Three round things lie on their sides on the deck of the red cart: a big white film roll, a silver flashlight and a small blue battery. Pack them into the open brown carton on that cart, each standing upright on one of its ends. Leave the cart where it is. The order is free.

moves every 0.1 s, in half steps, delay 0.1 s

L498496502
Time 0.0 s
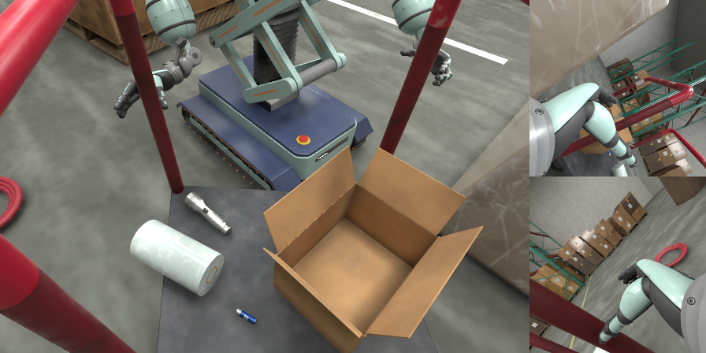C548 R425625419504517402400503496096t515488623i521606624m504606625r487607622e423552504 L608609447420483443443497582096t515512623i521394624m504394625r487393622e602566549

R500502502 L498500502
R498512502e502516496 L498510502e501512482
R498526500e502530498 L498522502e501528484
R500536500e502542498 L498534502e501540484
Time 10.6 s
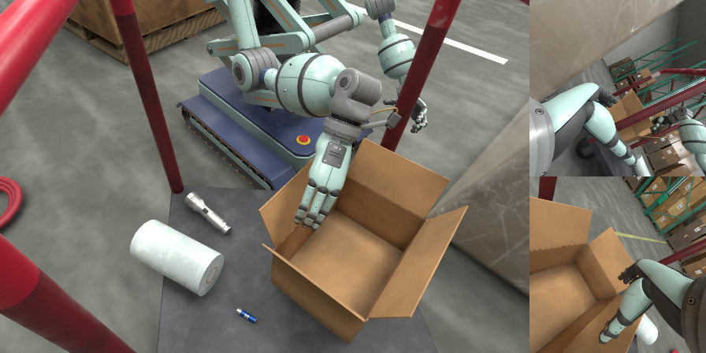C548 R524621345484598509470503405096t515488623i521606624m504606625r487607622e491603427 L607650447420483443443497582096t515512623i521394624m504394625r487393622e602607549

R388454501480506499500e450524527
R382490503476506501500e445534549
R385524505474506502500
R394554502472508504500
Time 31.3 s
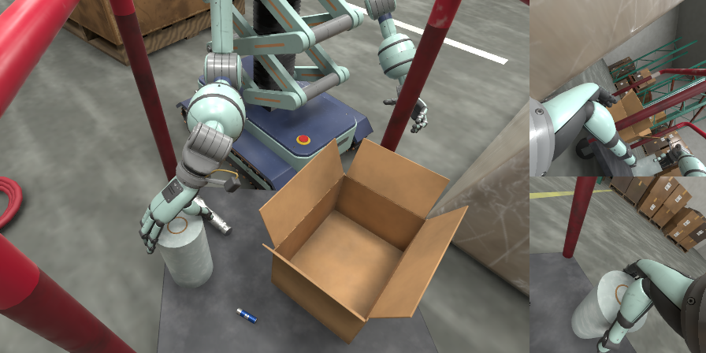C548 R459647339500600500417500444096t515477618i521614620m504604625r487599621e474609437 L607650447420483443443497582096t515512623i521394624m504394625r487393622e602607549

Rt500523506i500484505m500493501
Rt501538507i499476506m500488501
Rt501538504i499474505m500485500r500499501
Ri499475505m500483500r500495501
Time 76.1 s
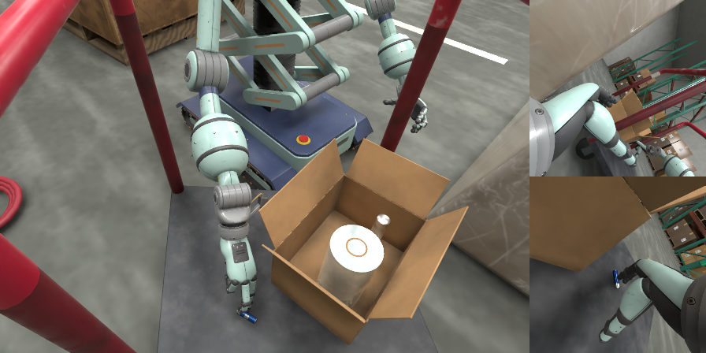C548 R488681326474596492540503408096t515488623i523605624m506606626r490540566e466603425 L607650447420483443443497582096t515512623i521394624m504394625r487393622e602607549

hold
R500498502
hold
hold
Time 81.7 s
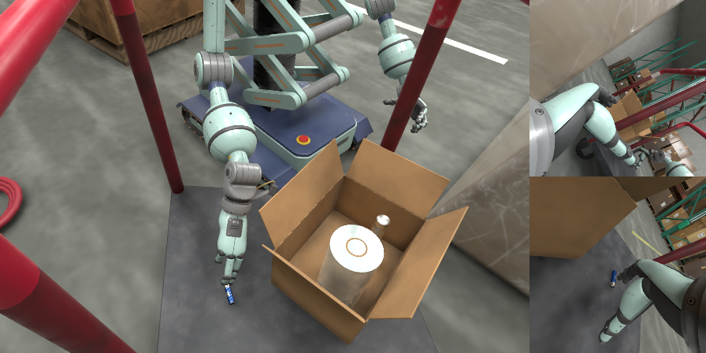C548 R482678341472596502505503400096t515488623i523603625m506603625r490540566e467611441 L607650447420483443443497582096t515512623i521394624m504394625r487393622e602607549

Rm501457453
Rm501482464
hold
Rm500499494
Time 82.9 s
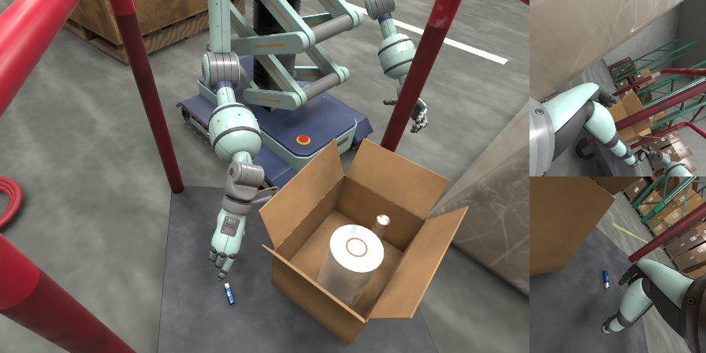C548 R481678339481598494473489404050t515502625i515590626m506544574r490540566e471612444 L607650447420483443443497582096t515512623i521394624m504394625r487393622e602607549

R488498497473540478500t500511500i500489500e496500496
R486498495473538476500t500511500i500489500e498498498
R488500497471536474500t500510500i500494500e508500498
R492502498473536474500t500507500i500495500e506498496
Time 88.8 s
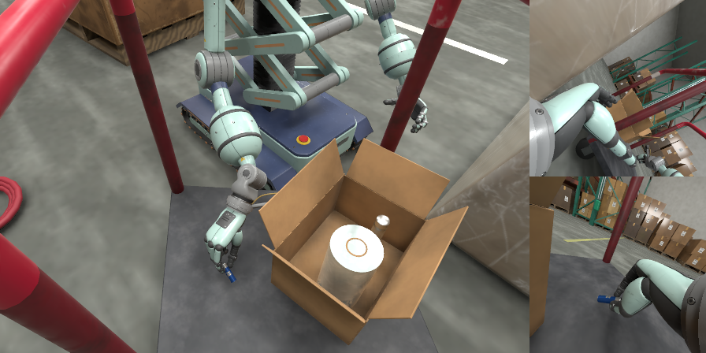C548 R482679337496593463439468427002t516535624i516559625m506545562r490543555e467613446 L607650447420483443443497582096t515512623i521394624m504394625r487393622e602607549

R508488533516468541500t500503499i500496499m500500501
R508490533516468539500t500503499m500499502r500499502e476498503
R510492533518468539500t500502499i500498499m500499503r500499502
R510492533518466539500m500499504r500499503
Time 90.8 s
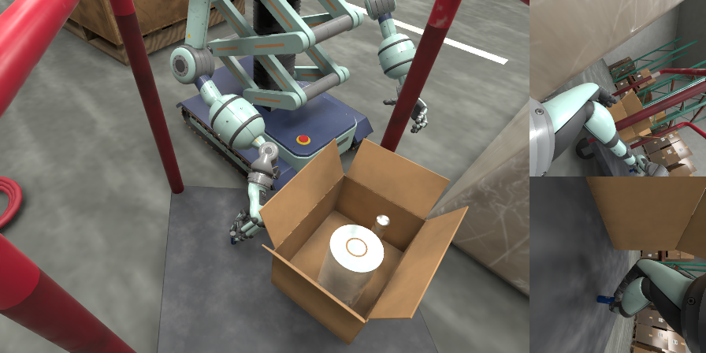C548 R486681359431564467544500410003t516534624i516559626m507544570r490541562e453611449 L607650447420483443443497582096t515512623i521394624m504394625r487393622e602607549

hold
Rt500501500r500500501
Rm499500501
R498500500
R498504500i500500499
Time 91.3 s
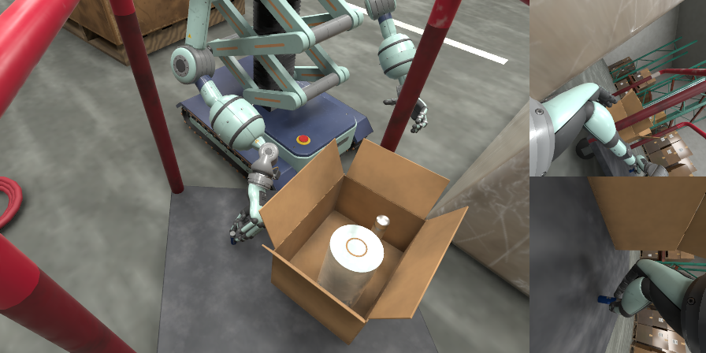C548 R486681359431564467544500410003t516533625i516559626m506544572r490540564e453611449 L607650447420483443443497582096t515512623i521394624m504394625r487393622e602607549

Rm500500501r500500501
hold
hold
hold
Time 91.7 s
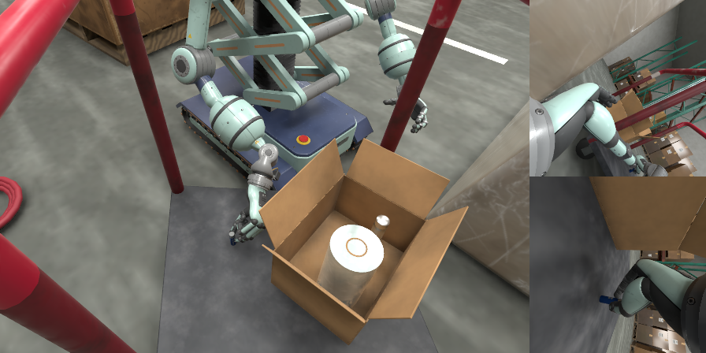C548 R486682359431564466544500410003t516534625i516559625m506544573r490540565e453611449 L607650447420483443443497582096t515512623i521394624m504394625r487393622e602607549

Rt500499500i500502501
Rt499494500i499507501
Rt499488500i499512501m500500501r500500501
Rt499488500i499512500
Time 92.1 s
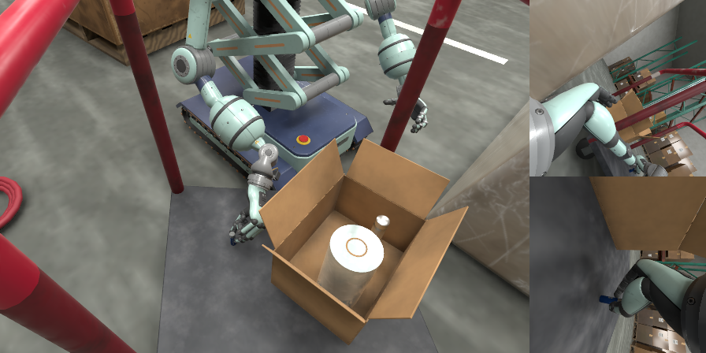C548 R486682359431564467544500410005t515533625i516561625m506544573r490540565e453611449 L607650447420483443443497582096t515512623i521394624m504394625r487393622e602607549

Rt500491500
hold
hold
hold
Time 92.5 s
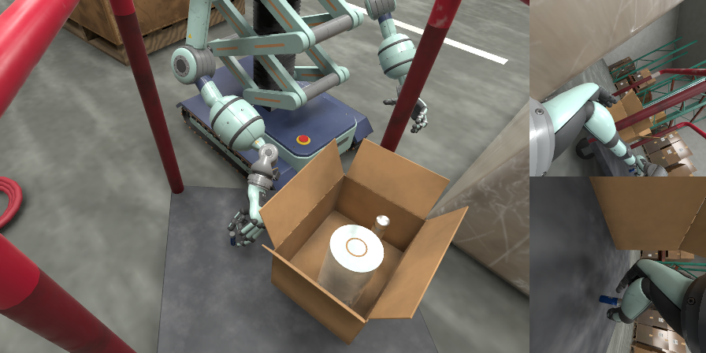C548 R486682359431564467544500410023t515521625i515573625m506544574r490540566e453611449 L607650447420483443443497582096t515512623i521394624m504394625r487393622e602607549

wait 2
R498496500500502496500
R496490498499508490500
R494486498499518482500
R494488498498528474500
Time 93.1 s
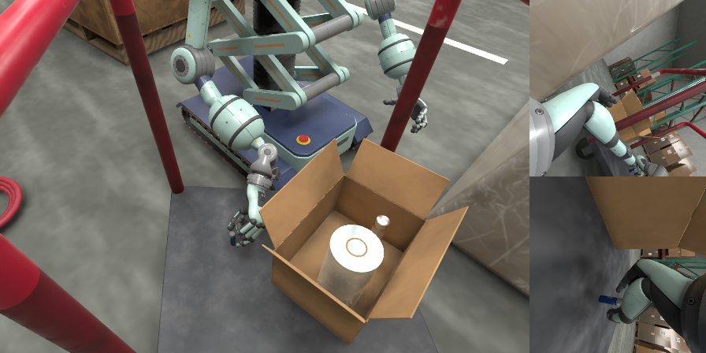C548 R486681359433567468541498409023t515520625i515573625m506544574r490540566e453611449 L607650447420483443443497582096t515512623i521394624m504394625r487393622e602607549

R494492498498534468500e520502495
R496492496498536466500
R494492496498536464500
R494494498498538464500
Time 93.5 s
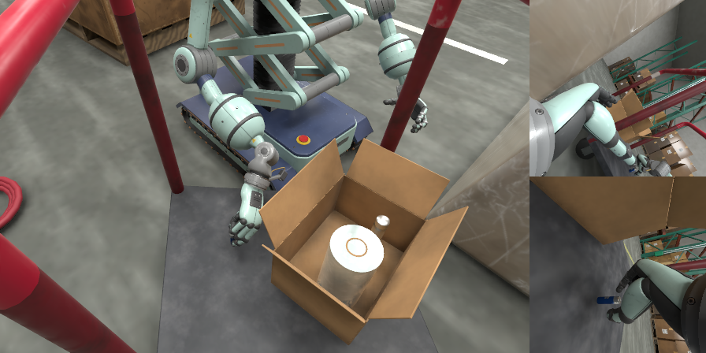C548 R485680358444581482517491402023t515520625i515573625m506544574r490540566e455612450 L607650447420483443443497582096t515512623i521394624m504394625r487393622e602607549

R494494500498538464500
R494494498498536464500
R492496500498536466500
R492496500498536466500
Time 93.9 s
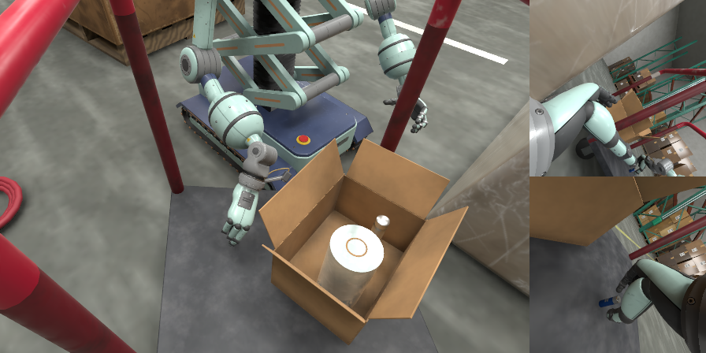C548 R485679358465594495486490402023t515520625i515573625m506544574r490540566e458613452 L607650447420483443443497582096t515512623i521394624m504394625r487393622e602607549

R494496500498532468500
R494496500498528474500
R496498502499522480500
R496500502499518484500
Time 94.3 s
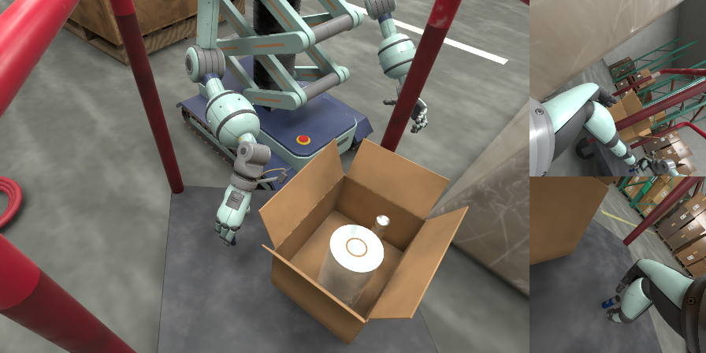C548 R484679358488599500461495408023t515520625i515573625m506544574r490540566e460614454 L607650447420483443443497582096t515512623i521394624m504394625r487393622e602607549

R496498500499514486500
R498498500499512488500
R498498502498508494500
hold
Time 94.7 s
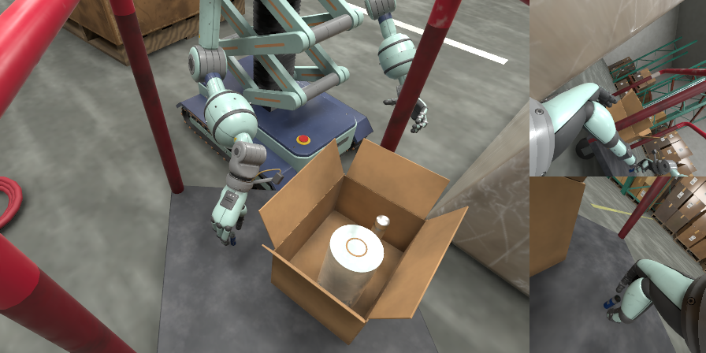C548 R484679358499600500450500414023t515520625i515573625m506544574r490540566e462615455 L607650447420483443443497582096t515512623i521394624m504394625r487393622e602607549

R498498502500500500500
hold
hold
R498498498t500506500i500496500
Rt500509500i500493500
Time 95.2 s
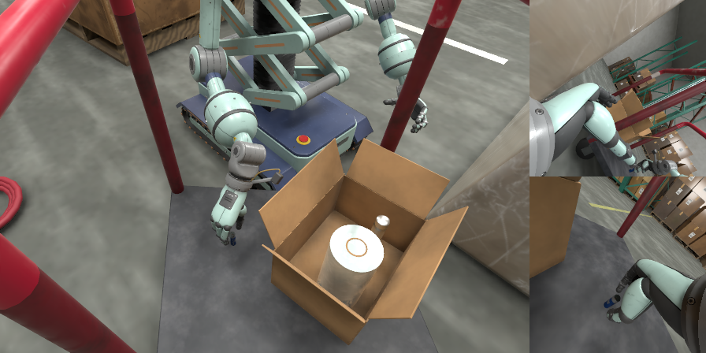C548 R484679358500600500449500414023t515520625i515573625m506544574r490540566e462615456 L607650447420483443443497582096t515512623i521394624m504394625r487393622e602607549

Rt500512500i500490500
R498500500t500506500i500494500
Rt500505500i500494500
Rt501504499i501495499
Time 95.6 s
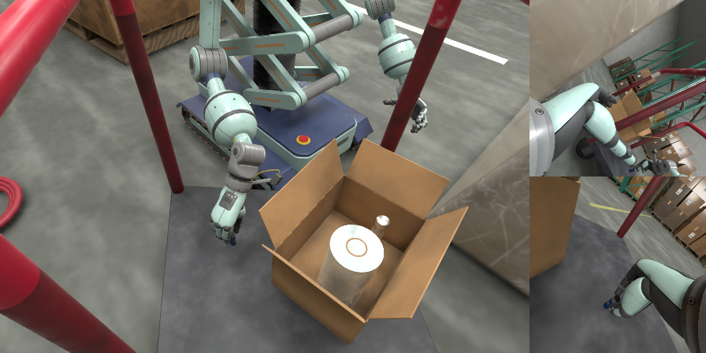C548 R484679357500600500449500414008t515531625i515564626m506544574r490540566e462615455 L607650447420483443443497582096t515512623i521394624m504394625r487393622e602607549

Rt501514496i502486496m500500498r500500498
Rt500502499i500498499m500499500r501500500
R500496502t500506498i501494498m500500499r500500499
R500492502t501511497i502489497m500500497r500500497
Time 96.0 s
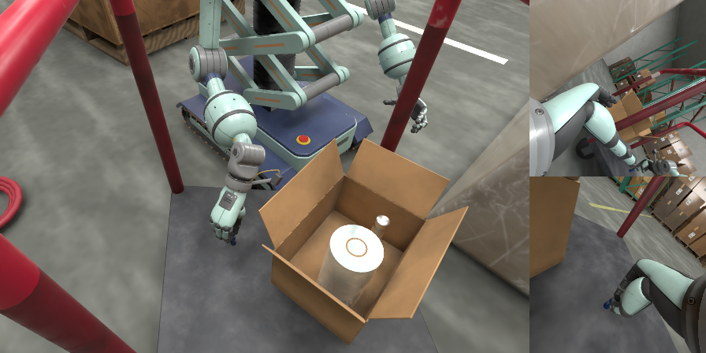C548 R484679357500600500449500414003t515534624i516560625m506543573r490540565e462615455 L607650447420483443443497582096t515512623i521394624m504394625r487393622e602607549

R500486500t501515495i502486495m500500497
R500478500t501515495i502485495m500500497r500500497
R500474502t501512496i502488496m500500497r500500497
R500474502t501510497i502490497m500500497e496498492
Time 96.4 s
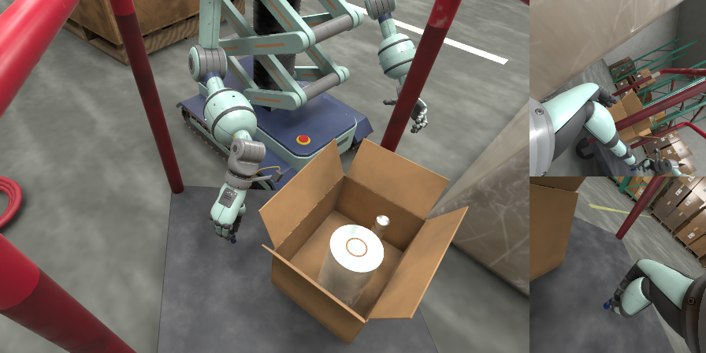C548 R484675358500600500449500414002t515535624i516559625m506544570r490540561e461615456 L607650447420483443443497582096t515512623i521394624m504394625r487393622e602607549

R500476500t500508498i501492498m500500497r500501497
R500484500t501506498i501494498m500500497r500501497
Rt500505498i500495498m500500497
Rt500503499i500497499r500501499
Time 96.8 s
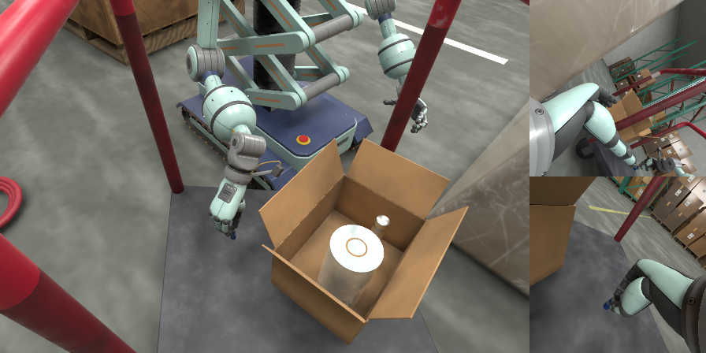C548 R484672358500600500449500414002t515534624i516559625m506544566r490541557e460614456 L607650447420483443443497582096t515512623i521394624m504394625r487393622e602607549

Rt500502499i500498499m500501500r500501501
R500494500t501506498i501494498m500500501
R502468502498500498500t501508498i501492498m500500499r500501500
R506436504496500496500t501511497i502490497
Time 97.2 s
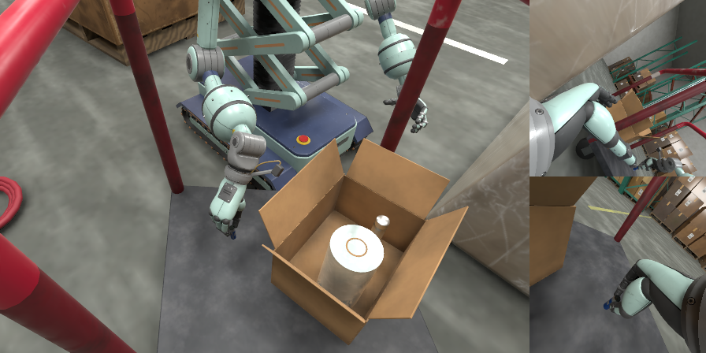C548 R484669358501600499449500414003t515534624i516560625m507544566r490542558e460614456 L607650447420483443443497582096t515512623i521394624m504394625r487393622e602607549

R512408507494498492500t501514496i502487495m500501498r500501498
R518390507493498490500t501512497i502488496
R522382505491498487500t501510497i502490497m500501499e496498492
R524378505489496485500t501509497i502492497m500500499
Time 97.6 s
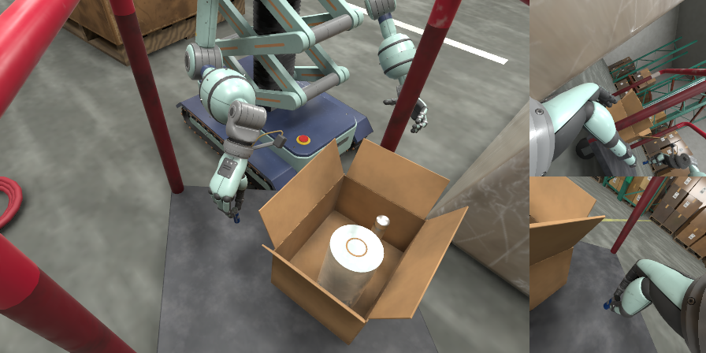C548 R487650358507600494449499414002t515535624i516559625m507545564r490543556e459615458 L607650447420483443443497582096t515512623i521394624m504394625r487393622e602607549

R526380504487496483500t501506498i501493498
R530382502485496481500t500504499i500495499m500499500
R538384500483498481500m500499501r500499501e524498469
R548394499485498481500m500499502
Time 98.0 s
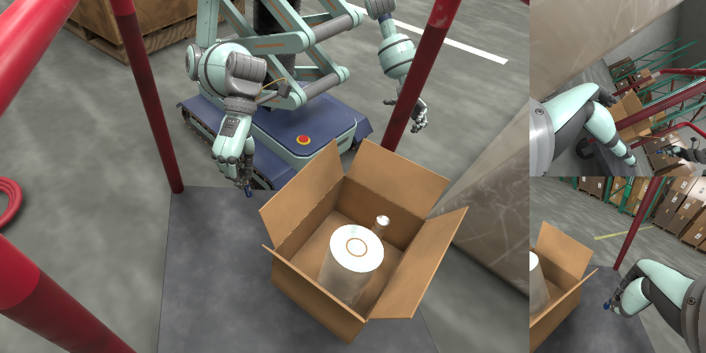C548 R495621359522596482451495413003t515534624i516560625m507544563r490543556e460614455 L607650447420483443443497582096t515512623i521394624m504394625r487393622e602607549

R569410492485498481500t500503499i500496498m500500502r500499502
R589434485489500483500t500502500i500497499m500500503r500499503e553492447
R605474482497504488500i500498499m500500504r500499503e551488445
R611512483502506492500r500499503e553484447
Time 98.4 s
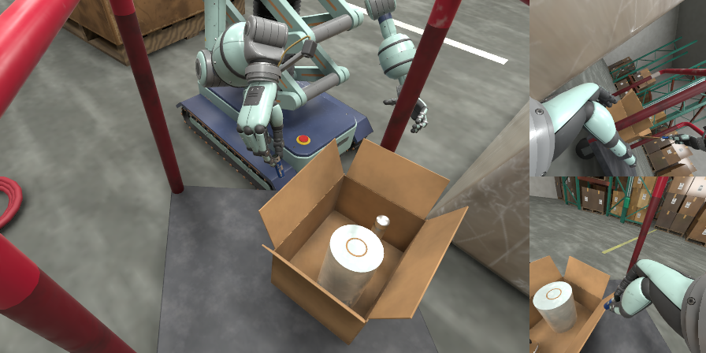C548 R511606356532591475451494413004t515534624i516560625m507544566r490542559e468613448 L608650447420483443443497582096t515512623i521394624m504394625r487393622e602607549

R611538486510510499500t501503499e563482454
R609552492516512503500t501502499i500498500m500500502e567478452
R608560498520512507500i500499500r500500501e567472448
R600568504523514511500i500498500m500500502r500500501e571466450
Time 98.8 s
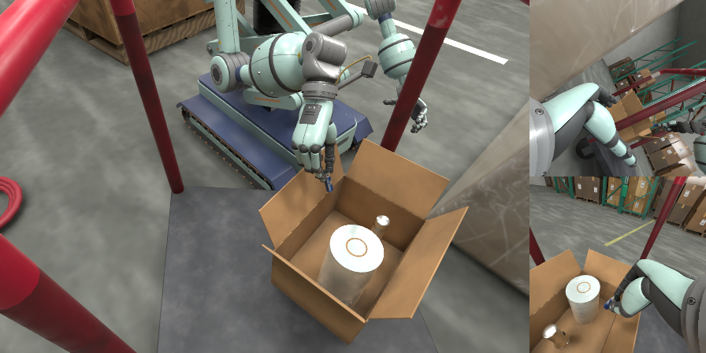C548 R536616354530594481444501417003t516534624i515561625m507544569r490541561e480610438 L607650447420483443443497582096t515512623i521394624m504394625r487393622e602607549

R584574507523514511500e580468469
R566576510519512511500t499501500r500500501e579472487
R544574509516508509500t499500500i500499499m500500501r500500501e558480495
R522564505510504507500r500500502
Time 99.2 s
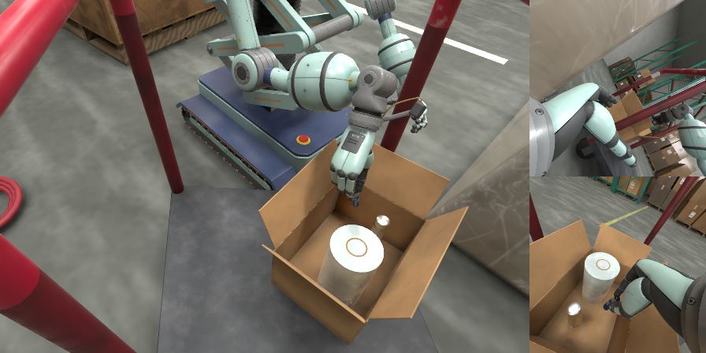C548 R553634355519598495436509424004t515533624i515560626m507544571r490541563e497603431 L607650447420483443443497582096t515512623i521394624m504394625r487393622e602607549

R506554502506502504500m499500501
R502540502t500503499i500498499
R498522502t501507498i501494498m500500499r500500499
R498506502500500500500t501510497i501491497m500500497r500500497
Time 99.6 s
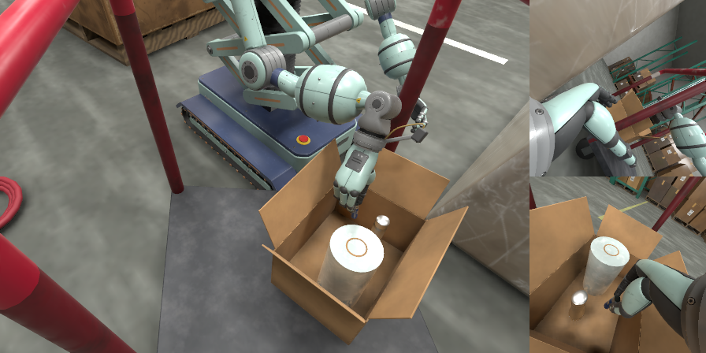C548 R554643356517599498435510425004t515533624i516560625m506544572r490541564e499603432 L607650447420483443443497582096t515512623i521394624m504394625r487393622e602607549

R498498500t501512496i502488496
Rt501513496i502487496m500500497r500500497
Rm500500497r500500497
Ri502488496m500500497e491488475
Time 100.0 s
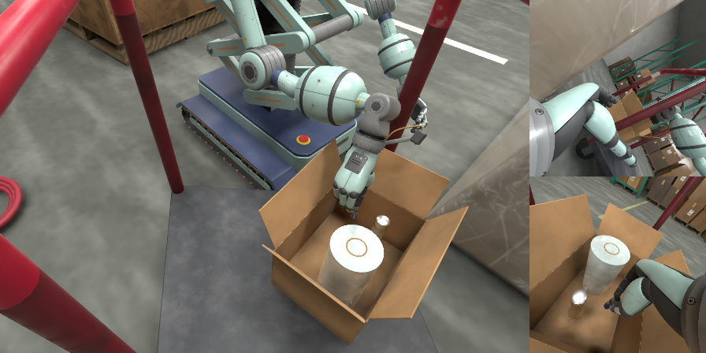C548 R554644356517599498435510425002t515535624i516559625m506544568r490541560e499603432 L607650447420483443443497582096t515512623i521394624m504394625r487393622e602607549

R500496502t501511497i502490497m500500497r500501497e479482457
Rt501509497i501492497m500500497e475478452
Rt501507498i501494498m500500497r500501498e479474453
R500496500t501505499i501495499m500501498r500501499e483472455
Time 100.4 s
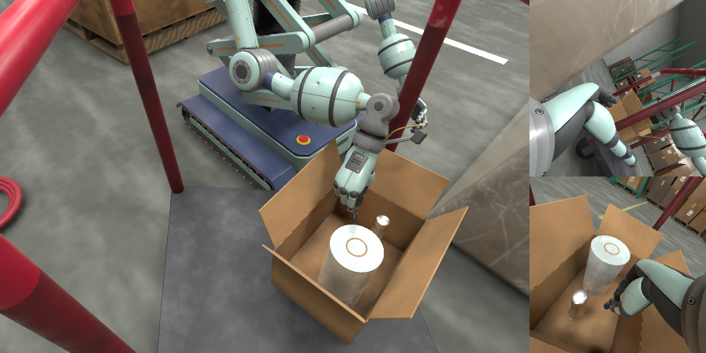C548 R554644356517599498435509425002t515535624i516559625m506544564r490542557e494601426 L607650447420483443443497582096t515512623i521394624m504394625r487393622e602607549

Ri501496499m500501500e485470455
Rm500500501r500500501e488468457
Rt500504499i500496499m500499502e490464459
Rt500502499i500497499m500499503r500499503e494464462
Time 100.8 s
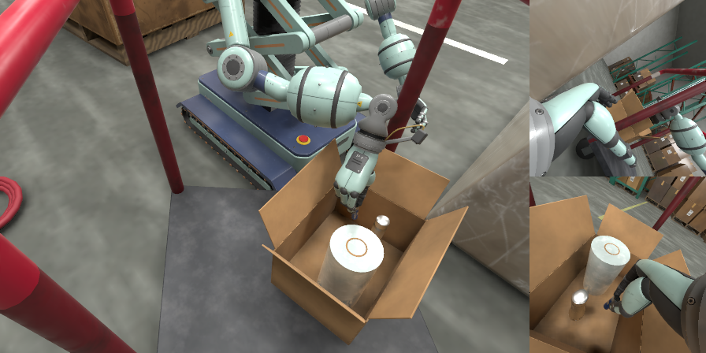C548 R554644356517599498434509425003t516534624i516560625m506545564r490543557e488595416 L608650448420483443443497582096t515512623i521394624m504394625r487393622e602607549

R500496502i500498499m500499504r500499503e498464464
Rt500501500m500500504r500499503e500460464
Rt500502500m500500503r500499503e504460466
Rt501506498i501494498r500500501e506462470
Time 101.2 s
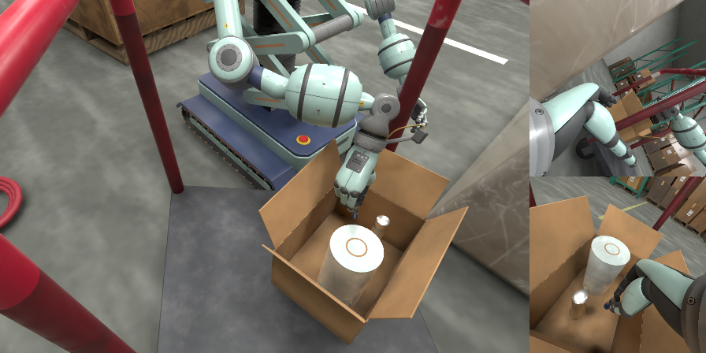C548 R554644356517599498434510425004t515533624i516560625m507544569r490541561e484585406 L608650448420483443443497582096t515512623i521394624m504394625r487393622e602607549

Rt501510497i501492498m500500498r500501498e510462473
Rt501508497m500500497e512460475
R500496502500498500500t501509497i501490497r500501497e516458475
Ri501491497m500500497r500501497e517458477
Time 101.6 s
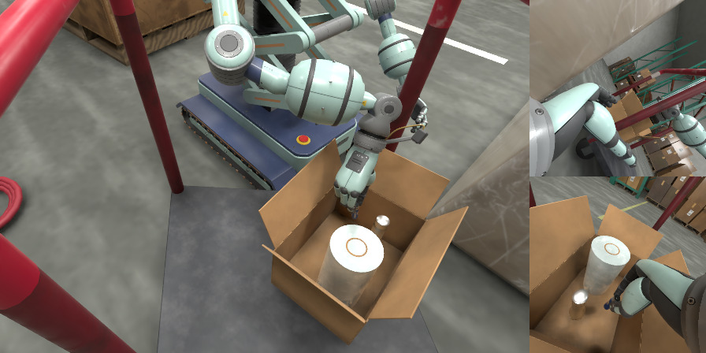C548 R554644356517599498434510425002t516535624i516560625m507544567r490542559e483579401 L607650447420483443443497582096t515512623i521394624m504394625r487393622e602607549

Rt500507498i501492497e519460479
Ri501493498m500501497e521464483
R502498502r500500499e525462485
Re529458486
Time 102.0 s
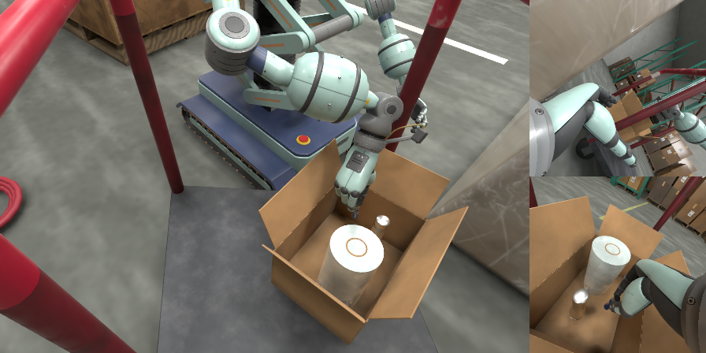C548 R554644356517599498435510425003t515535624i516559625m507545563r490543556e485567394 L607650447420483443443497582096t515512623i521394624m504394625r487393622e602607549

Re531458488
R498496502e531464492
Rt501505499i501494498e532466494
R500498504m500500501r500500501e534466496
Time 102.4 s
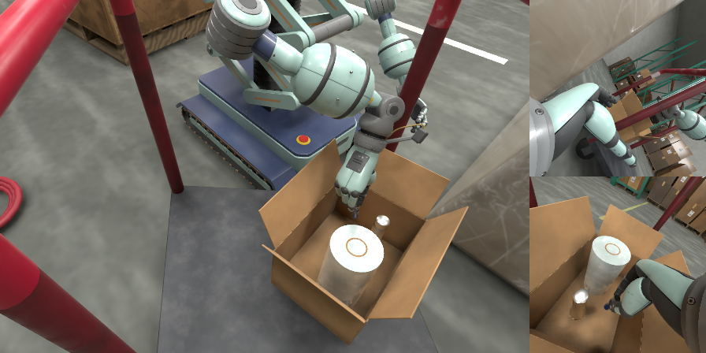C548 R554644355517599498435510425003t515534624i516559625m507545563r490543556e489557391 L607650447420483443443497582096t515512623i521394624m504394625r487393622e602607549

Ri501495499e536466498
Rt500505499m500500502r500499502e544464499
R500498502i500496499e542466502
R500498504t500503499i500496499m500499502r500499502e540468506
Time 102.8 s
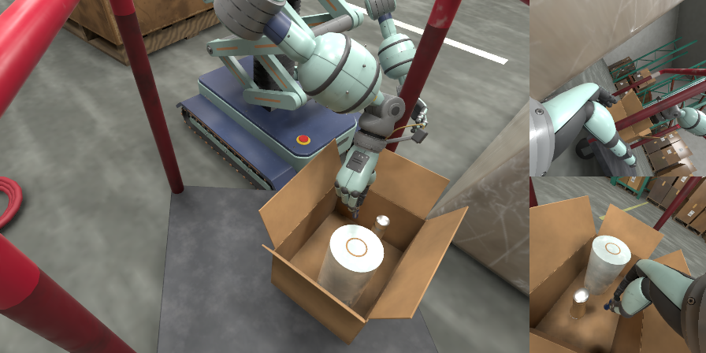C548 R554644356517598498435510425003t515534624i516560625m507545565r490542558e495547390 L607650447420483443443496582096t515512623i521394624m504394625r487393622e602607549

R498496502t500502499i500498499m500499503e536482506
Rt500501499m500499503r500499503e524502505
Rt500501500i500499500m500500503
Rt500503499i500497499m500500503r500499503
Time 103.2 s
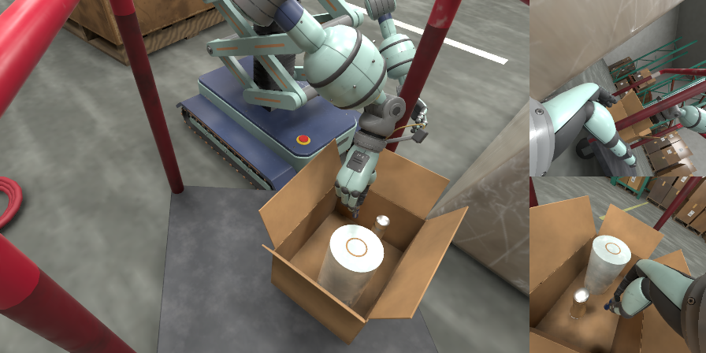C548 R554644356517599498435510425004t515533624i516560625m507543568r490541561e498543390 L608650447420483443443497582096t515512623i521394624m504394625r487393622e602607549

Rt501507498i501493498m500500501r500500501
R498500502m500501498r500501498
R496512500502502502500m500500497
R494530498t500507499i501493498m500500497r500501497e513548513
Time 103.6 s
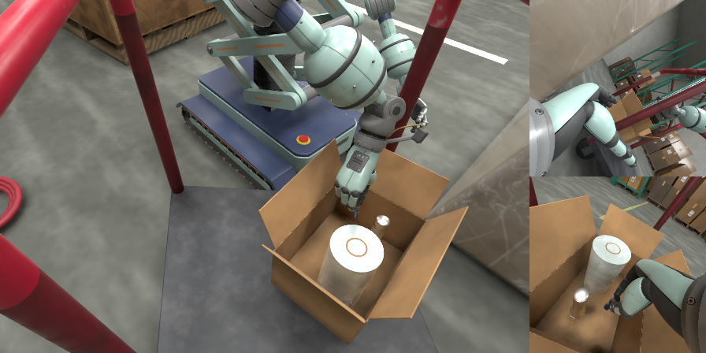C548 R554645355516599498434510425003t516534624i516559625m507544567r490542560e498544390 L608650447420483443443497582096t515512623i521394624m504394625r487393622e602607549

R490546495506504506500m500500497r500501497e521564519
R482556493509508511500e530566528
R486558495510508509500t501505498i501495498e540564532
R488556497508506506500t501503499i501496499
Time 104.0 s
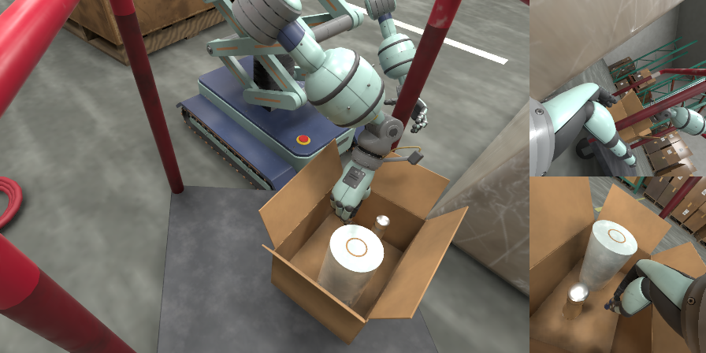C548 R552655354511599503431510428002t515534624i516559625m507544565r490542557e500553393 L607650447420483443443497582096t515512623i521394624m504394625r487393622e602607549

R492550500t500502499i500498499m499500502r500499502
R496542502m499500503r500499503
R498534504i500497499
R496528504t501505499i501495499m500500502
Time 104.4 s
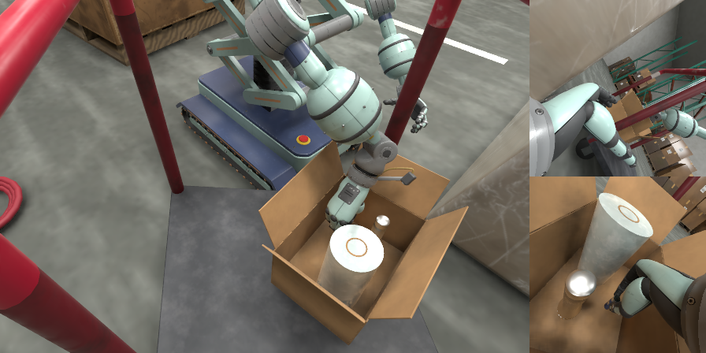C548 R551666353509599505429510430003t515534624i516560625m506544567r490542559e505562398 L607650447420483443443497582096t515512623i521394624m504394625r487393622e602607549

R498520502t501508498i501492498m500500499
R496516504m500500498r500501498
R498508504t500507498m500500497
Rt500505499i501495499m500501498r500501498
